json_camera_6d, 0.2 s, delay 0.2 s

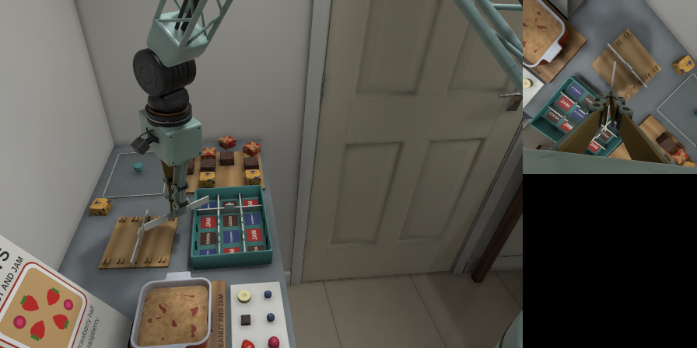R -200 78 869, -7 80 59, -65 -49 59, 3. Camera 677, 0 -81 -59
{"arm": {"position": [-0.200, 0.078, 0.869], "rotation": [-0.759, 0.343, -0.553, -0.647, -0.486, 0.587], "gripper": 0.003}}

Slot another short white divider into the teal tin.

{"arm": {"position": [-0.147, 0.074, 0.877], "rotation": [-0.917, 0.177, -0.359, -0.393, -0.566, 0.725], "gripper": 0.000}}
